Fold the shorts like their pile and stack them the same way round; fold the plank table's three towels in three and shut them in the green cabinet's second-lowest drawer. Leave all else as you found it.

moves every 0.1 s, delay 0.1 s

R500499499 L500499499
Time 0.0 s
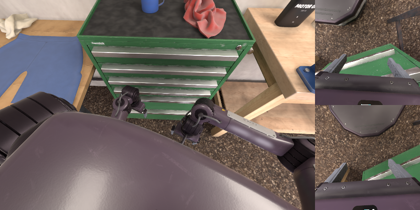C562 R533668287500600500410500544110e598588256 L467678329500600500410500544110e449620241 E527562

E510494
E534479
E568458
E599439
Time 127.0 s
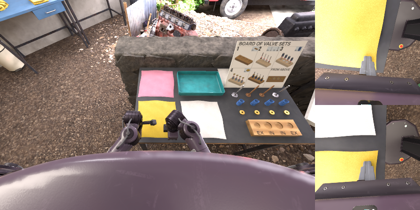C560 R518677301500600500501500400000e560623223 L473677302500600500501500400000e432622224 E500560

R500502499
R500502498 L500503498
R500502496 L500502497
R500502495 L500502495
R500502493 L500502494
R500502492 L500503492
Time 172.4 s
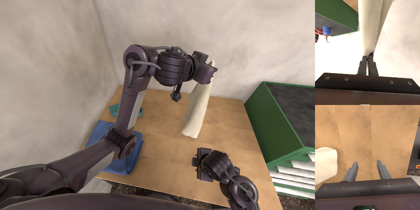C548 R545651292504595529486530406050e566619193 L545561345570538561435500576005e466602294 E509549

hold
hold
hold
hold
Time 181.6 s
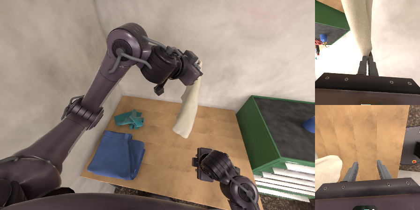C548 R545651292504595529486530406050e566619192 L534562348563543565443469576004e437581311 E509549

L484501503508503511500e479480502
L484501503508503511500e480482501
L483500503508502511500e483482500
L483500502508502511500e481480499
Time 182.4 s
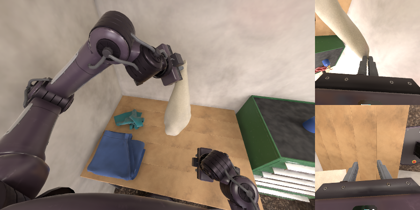C548 R546651292504595529486530406050e566619192 L519563352552547572465435568004e419564312 E509549

L484500503508503511500e482485494
L484500503508503511500e482485493
L483500503508502511500e483483492
L484500502508502511500e484483493
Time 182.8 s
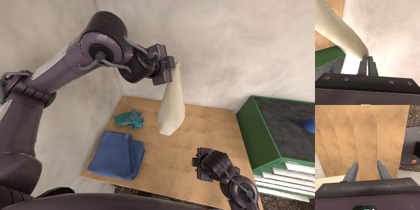C548 R546651292504595529486530406050e566619192 L512564354547546575479423560004e411556309 E509549

L484500503508502511500e485486491
L484500503508502511500e486487492
L484499503508503511500e486492492
L485499502507503510500e488498493
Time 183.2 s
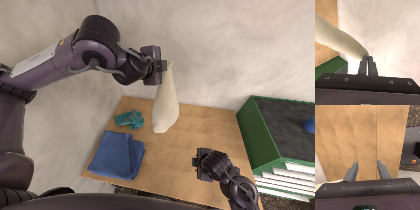C548 R546651292504595529486530405050e566619193 L505564356541544580495414551004e404549305 E509549

L487500502507502509500e490499494
L489500502507501508500e492500494
L491499501505501508500e495500496
Re498502501 L493499500504501506500e495502496
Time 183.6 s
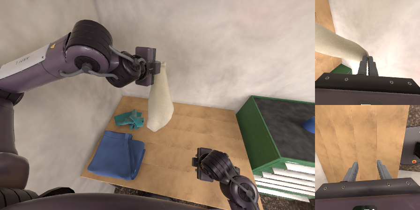C548 R546651292504595529486530406050e566619193 L499564357538541583509409541004e400548302 E509549

L494500500503501504500
L495500500502501502500
hold
hold
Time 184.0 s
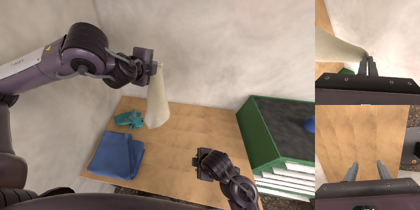C549 R545651292504595529486530405050e565619192 L496564358536541584516409537004e397549300 E509549

hold
hold
hold
hold
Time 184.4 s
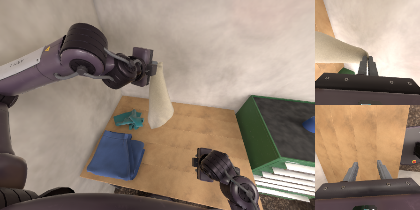C549 R545651292504596529486530405050e565619192 L496564358536540584516409537004e396549300 E509549

hold
hold
hold
hold
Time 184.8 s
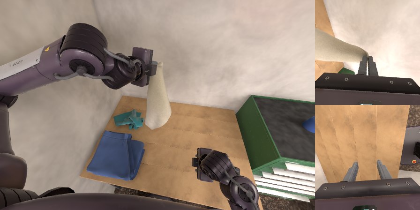C549 R545651292504596529486530405050e565619192 L496564357537540584516409537004e396549300 E509549

hold
hold
hold
hold
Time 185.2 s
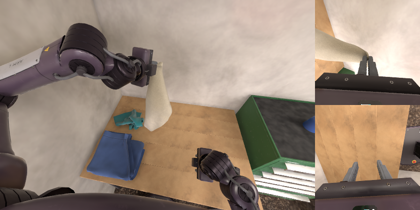C549 R545651292504595529486530405050e565619192 L496564357537540584516409537004e396549300 E509549

hold
hold
hold
hold
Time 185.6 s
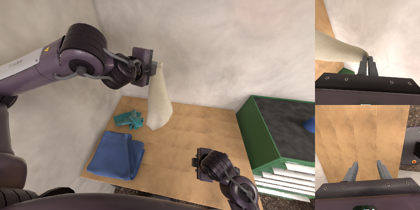C549 R545651292504596529486530405050e565619192 L496564357537540584516409537004e396549299 E509549

hold
hold
hold
hold
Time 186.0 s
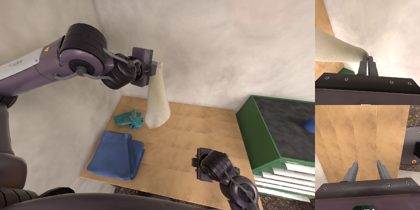C549 R545651292504596529486530405050e565619192 L496564357537540584516409537004e396549299 E509549

hold
hold
hold
hold
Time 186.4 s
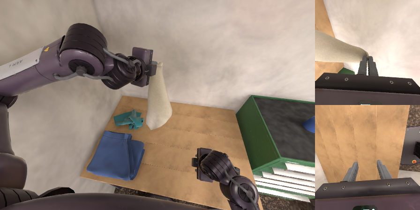C549 R545651292504596529486530405050e565619192 L496564357537540584516409537004e395549299 E509549

hold
hold
hold
hold
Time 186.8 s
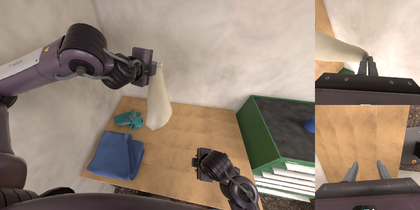C549 R545651291504596529486530405050e565619192 L496564357537540584516409537004e395549299 E509549

hold
hold
B498496500
B492486499
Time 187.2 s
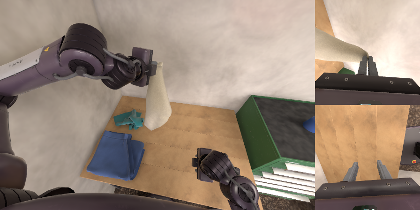C549 R545651291504596529486530405050e565619192 L496564357537540584516409537004e395549299 E509549

B485473499
B480461497
B476453496
B474450496
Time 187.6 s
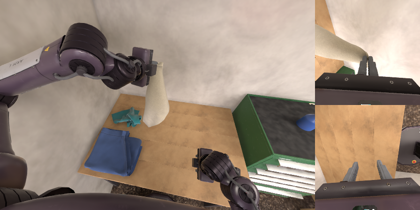C549 R547651291505595529487530405050e570619190 L497564357537540584515408537004e401548299 E509549

B475452497
B479459498
B484469499
B491482499
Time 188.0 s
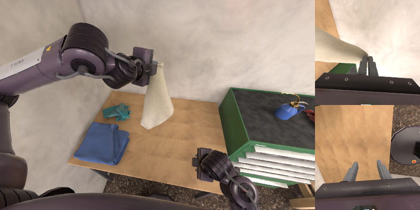C548 R545651293504595530486530406050e563619194 L496564358536540584516408537004e395549302 E509549

L494501502500500500500
hold
hold
hold
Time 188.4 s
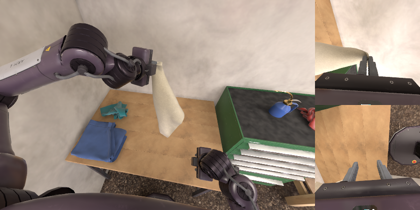C548 R545651293504595530486530406050e566620194 L496564359536540584516409537004e397549301 E509549

hold
R503499496
L502498497
hold
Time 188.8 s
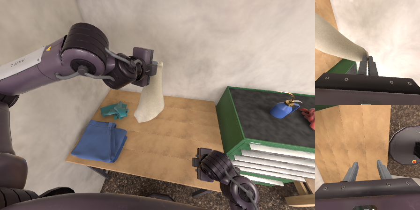C548 R546651292504595529486530406050e566619192 L496564358536540584516408537004e398549301 E509549

hold
hold
hold
hold
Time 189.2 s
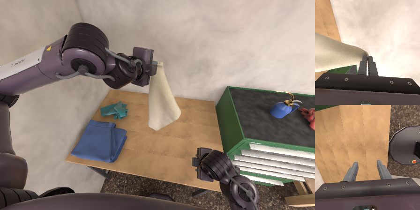C549 R546651292504595529486530405050e566619192 L496564358536540584516409537004e398549300 E509549

hold
hold
hold
hold
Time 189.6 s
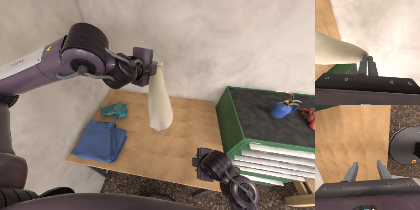C548 R546651292504595529486530406050e566619193 L496564358536540584516408537004e398549301 E509549

hold
hold
hold
hold
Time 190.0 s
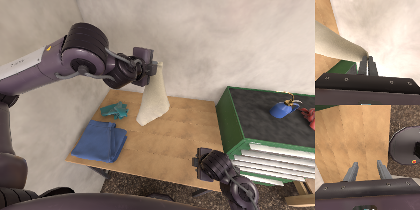C548 R546651292504595529486530405050e566619192 L496564358536540584516409537004e398549301 E509549

hold
hold
hold
hold
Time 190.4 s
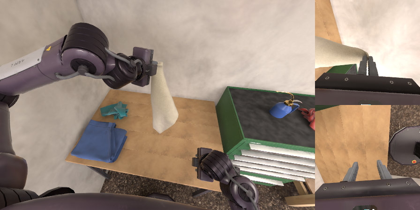C548 R546651292504595529486530406050e566619193 L496564358536540584516409537004e398549301 E509549

hold
hold
hold
hold
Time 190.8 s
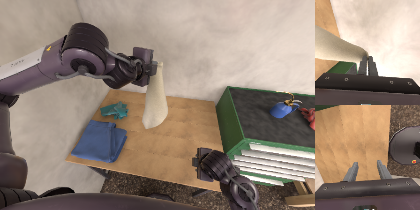C548 R546651292504595529486530406050e566619193 L496564358536540584516409537004e398549301 E509549

hold
hold
hold
hold
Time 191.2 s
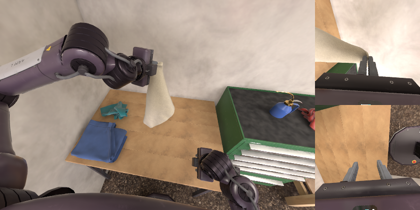C548 R546651292504595529486530406050e566619193 L496564358536540584516409537004e398549301 E509549

hold
hold
hold
hold
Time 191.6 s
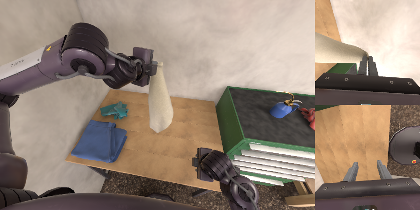C548 R546651292504595529486530406050e566619193 L496564358536540584516409537004e398549301 E509549

hold
hold
hold
hold
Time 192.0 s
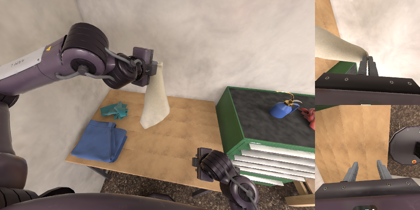C548 R546651292504595529486530406050e566619193 L496564358536540584516409537004e398549301 E509549

hold
hold
hold
hold
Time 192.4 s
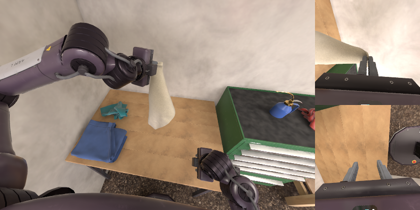C548 R546651292504595529486530406050e566619193 L496564358536540584516409537004e398549301 E509549

hold
hold
hold
hold
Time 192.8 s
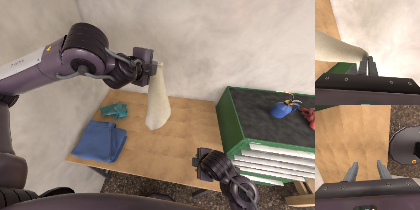C548 R546651292504595529486530406050e566619193 L496564358536540584516409537004e398549301 E509549

hold
hold
hold
hold
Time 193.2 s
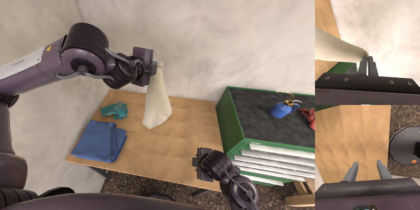C548 R546651292504595529486530406050e566619193 L496564358536540584516409537004e398549301 E509549

hold
hold
hold
hold
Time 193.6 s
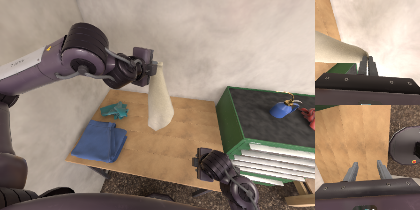C548 R546651292504595529486530406050e566619193 L496564358536540584516409537004e398549301 E509549

hold
hold
hold
L501499498501501502500
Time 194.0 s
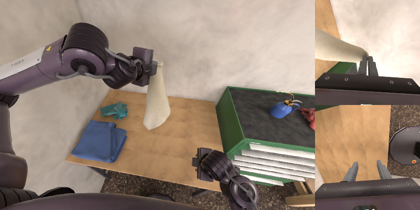C548 R546651292504595529486530406050e566619193 L496564358536540584516409537004e398549301 E509549

L501499498502502504500
L500499498502502505500
L500499498503502505500
L501499499503503507500
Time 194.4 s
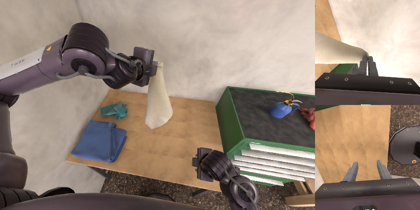C548 R546651292504595529486530406050e566619192 L496564358536541584521409535004e398548301 E509549

L500499499503504508500
L500498498504505509500
L500499498505505510500
L501499498505505510500
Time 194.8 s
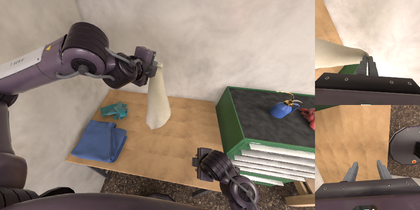C548 R546651292504595529486530405050e566619192 L496564358536541584533410529004e398548300 E509549

L501499498504505510500
L500499498504504510500
L500500498504504510500
L501499498505505510500
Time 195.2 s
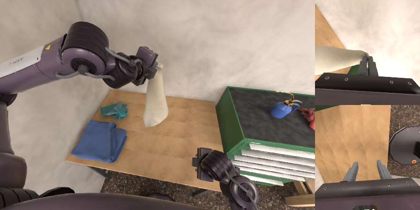C548 R546651292504595529486530406050e566619193 L496564358536541584548415521004e398547301 E509549

L501499499505505510500
L500499499504505510500
L500499498504505510500
L500499498505505510500
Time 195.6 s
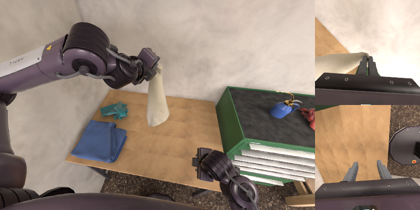C548 R546651292504595529486530406050e566619193 L496564358536541584562422511004e398547301 E509549

L500499498505505510500
L501499498504504510500
L501499499504504510500
L501499499505505511500
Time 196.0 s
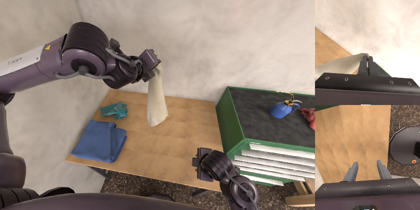C548 R546651292504595529486530406050e566619193 L496564358536541584574432501004e398546301 E509549

L500499498505505510500e498495498
L500499498504505510500
L500499498504505510500
L500499498505505510500
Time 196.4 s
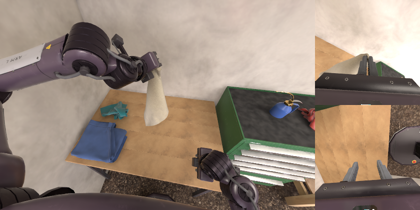C548 R546651292504595529486530406050e566619192 L496564358535541584583445492004e398544300 E509549

L500499499505505510500
L501499499504505510500
L501499498504504510500
L500499498504504510500
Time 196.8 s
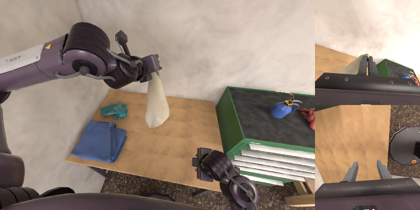C548 R546651292504595529486530405050e566619193 L496565358536541584590459482004e398544300 E509549

L500499498504504509500
L500499499503503507500
L501499498503503506500
L501499498503503505500
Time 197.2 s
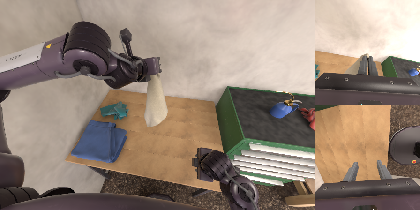C548 R546651292504595529486530406050e566619193 L496565358535541584593472475004e398543300 E509549

L500499498502502504500
hold
hold
hold
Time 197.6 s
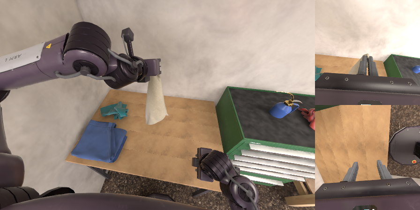C548 R546651292504595529486530406050e566619193 L496565358535541584593478472004e398543300 E509549

hold
L502498499
hold
L502499498
